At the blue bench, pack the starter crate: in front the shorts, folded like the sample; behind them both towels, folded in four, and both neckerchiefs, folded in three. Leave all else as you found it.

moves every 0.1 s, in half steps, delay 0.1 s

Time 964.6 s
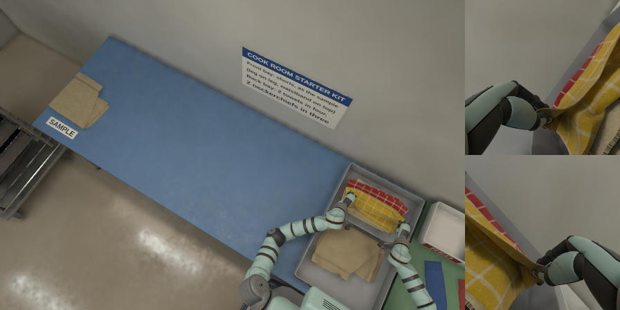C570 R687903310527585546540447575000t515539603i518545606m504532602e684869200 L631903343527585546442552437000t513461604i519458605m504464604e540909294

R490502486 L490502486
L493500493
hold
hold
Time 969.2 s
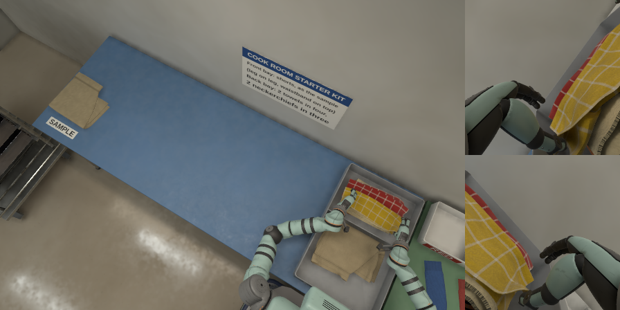C570 R686903308527585546540447575062t513502604i518577606m503576605e685870198 L630902341527585546442552437062t513498605i517423605m503424605e537908297

R488486484 L486490486
R483480477 L481484479
R480476471 L478480472498500500500
R482472473496500501500 L480476473494500501500
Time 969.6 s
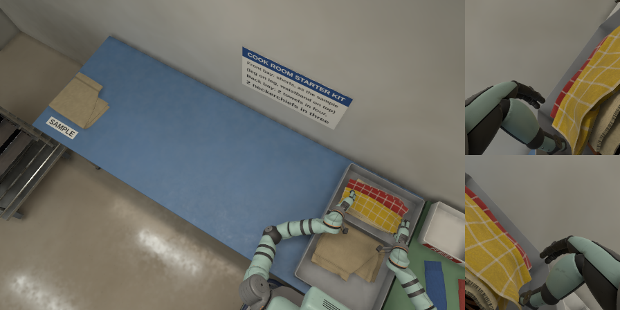C570 R684901305527585546540447575062t513502604i518577606m503576605e685869196 L627901338527585546442553437062t513498605i517423605m503424605e535909296

R486468475491500505500 L483472477491500505500
R485464479489500506500 L485466479491500507500
R487462482489500506500 L487462482489500508500
R487460482489500508500 L489460482487500508500
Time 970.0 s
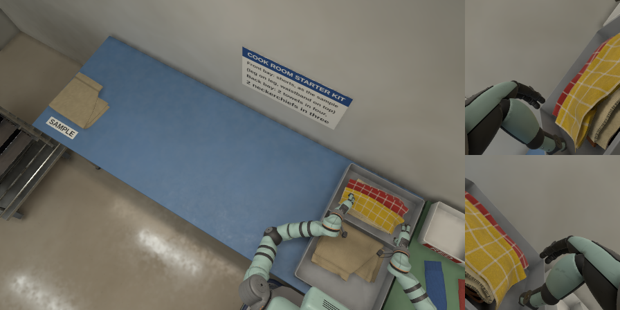C570 R680894299524588540542453578062t513502604i518577606m503576605e686862192 L623894333524588540440546434062t513498605i517423605m503424605e539908295

R489458482487502508500 L489458482489500506500e526476504
R488456484487500506500 L488456484489500506500
R488456486489500506500 L488456484489500508500
R488458486489500508500 L490458484489500508500
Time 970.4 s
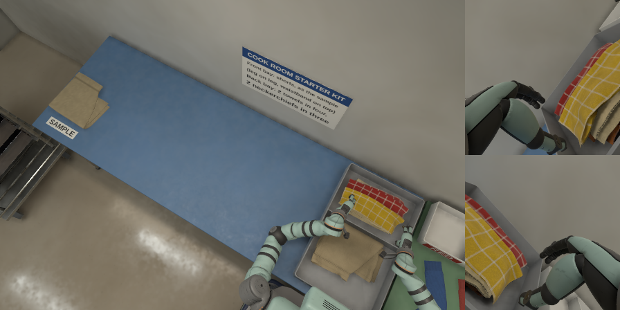C570 R678887295520592533544462581062t513502604i518577606m503576605e686856191 L621887329520592533438538431062t513498605i517423605m503424605e543905295

R488458486487500508500e493466505 L490458484487500506500
R490458486487500506500 L490458486487500508500
R488458486489500506500 L490458486489500508500e526462504
R490458486489500508500 L490458486489500506500e517456511
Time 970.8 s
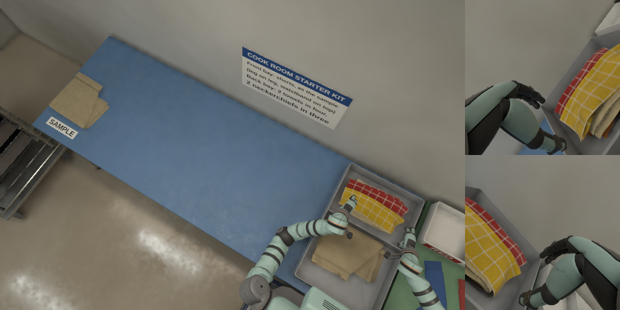C570 R676877292514596523546473585062t513502604i518577606m503576605e684848191 L619877325514597522436526428062t513498605i517423605m503424605e553896294

R490456488487500508500 L492458487489498506500e519456507
R489456490487500506500 L492458487489500508500e517454505
R489458490487500506500 L492458487489500508500e511452508
R491466493491500507500 L491464491489500504500e504458511
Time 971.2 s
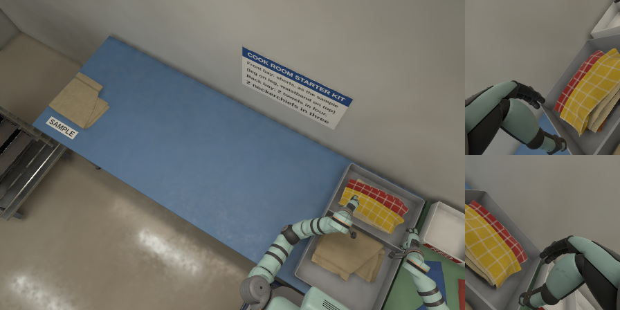C570 R674870289509599515547483586062t513502604i518577606m503576605e683844192 L618870323509599515435517426062t513498605i517423605m503424605e556889295

R493476495493500505500 L493476493493500503500e500470510
R494484497 L495486495
hold
L496496497498500500500
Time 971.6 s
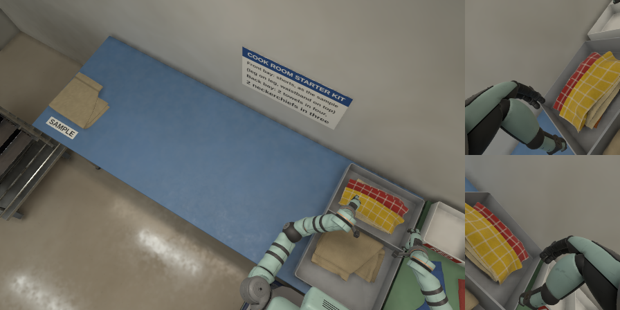C570 R673865288505599509548490587062t513502604i518577606m503576605e681841194 L618865322506599510435511425062t513498605i517423605m503424605e556882297

hold
L494496497500500500500
hold
R496496497t500497500i500502500m500503500 L494496497t500503500i500497500m500497500
R494496489t500492500i500508500m500508500 L487494492t500508500i500492500m500491500e491502507
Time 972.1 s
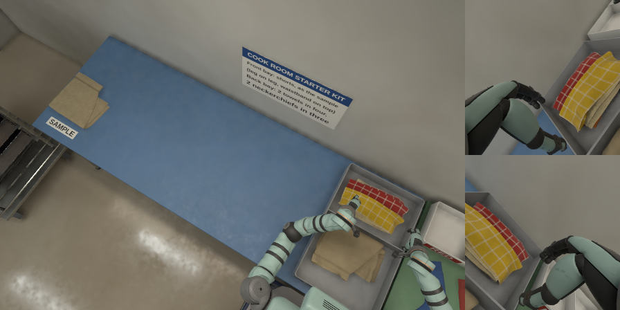C570 R673865288505599509548489587062t513502604i518577606m503576605e681841194 L618865322505599509435510425062t513498605i517423605m503424605e556882297

R489492480t500487499i500509499m500513500 L478492484502502498500t500512499i500489499m500487500e479500515
R481488469500498500500i500508499 L467488477504504499500e466496525
R476486462500496498500i500505499 L458484473504506499500i500496499e450486533
R474486459 L454484471505506497500e442480537
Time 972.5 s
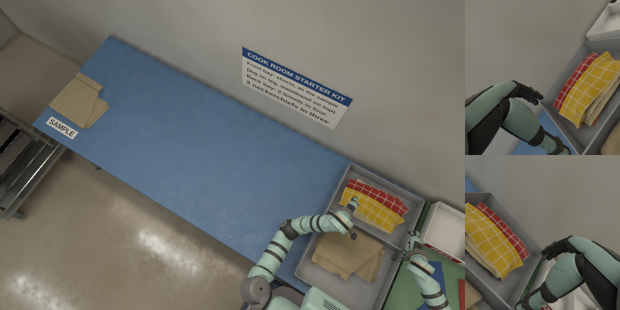C570 R671864284505599509547489587081t512491604i518586605m503588605e682840190 L614864319506599511434512426080t513509604i517412605m503412605e552882300

R474484458498498500500 L456484471505506497500e440474533
R476484458498496500500 L458486471504506499500e443472529
R476484458 L456484471504506499500e444470524
R476488458498496502500 L456486471504506499500e444470520
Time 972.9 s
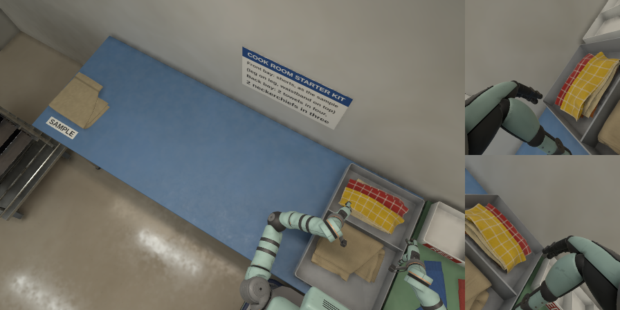C570 R666861273506599510545489589081t512489603i518589604m503589605e682838181 L604861312509598516430517430080t513510603i518411604m503411605e535874310

R476486458 L458484471504506499500e447468516
R476486458500498500500 L458486471504506499500e447468514
R476486460500496500500 L460486471504506499500e450470510
R481488467 L467488477502506498500e461478506
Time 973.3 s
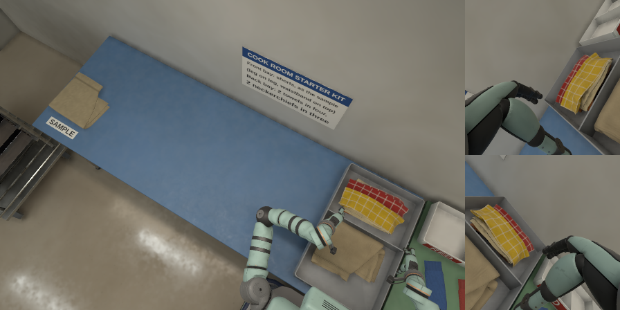C570 R661859265506599510543489589081t512489603i518589604m503590605e682836175 L596859307511598519428521434080t513510603i518411604m503411605e525867312

R486490475 L476488484502504498500e473486502
R492494489 L487494492e488492500
hold
L498498498
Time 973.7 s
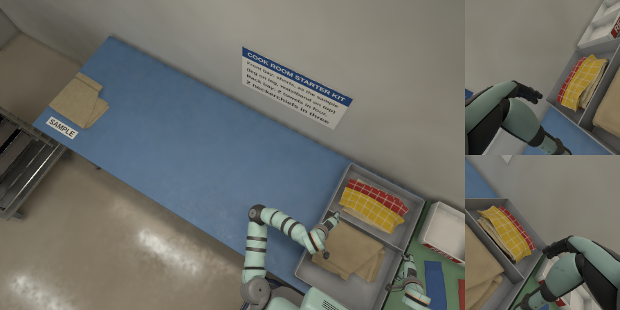C570 R658857260505599510542489590081t512489603i518589604m503590605e681835171 L591857303512597521426523437080t513510603i518411604m503411605e518863313

hold
hold
hold
R497496495 L496496497
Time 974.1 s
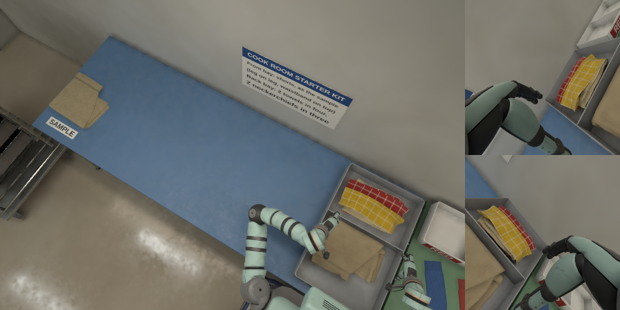C570 R659857260505599509542489590081t512489603i518589604m503590605e681836172 L591857303512597521426523436080t513510603i518411604m503411605e518862313

hold
R498494498 L498496498
hold
hold
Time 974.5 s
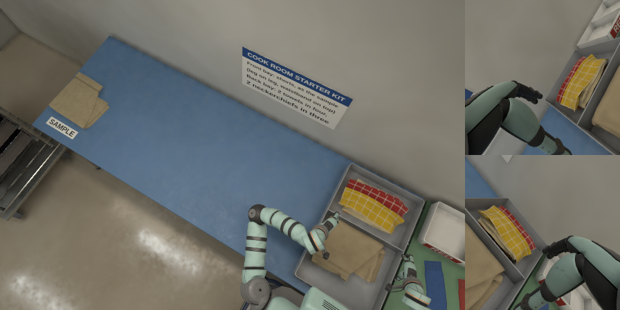C570 R659857260505599509542489590081t512489603i518589604m503590605e681836171 L591857303512597521426523436080t513510603i518411604m503411605e518862313

hold
hold
hold
hold
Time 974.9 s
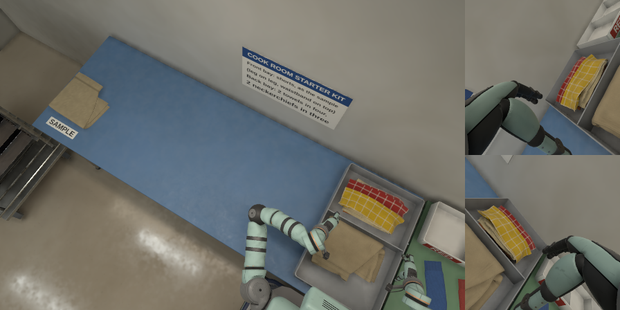C570 R659857260505599509542489590081t512489603i518589604m503590605e681836171 L591857303512597521426523436080t513510603i518411604m503411605e518862313

hold
hold
hold
hold
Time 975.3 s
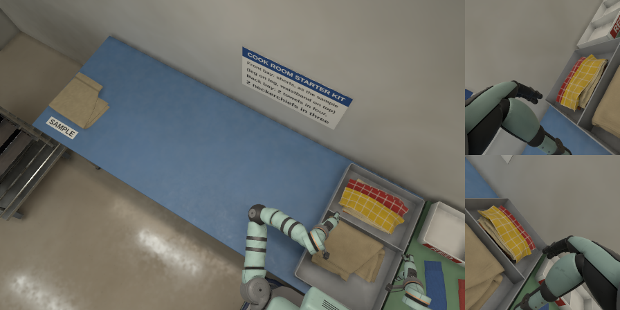C570 R659857260505599509542489590081t512489603i518589604m503590605e681836171 L591857303512597521426523436080t513510603i518411604m503411605e518862313

done
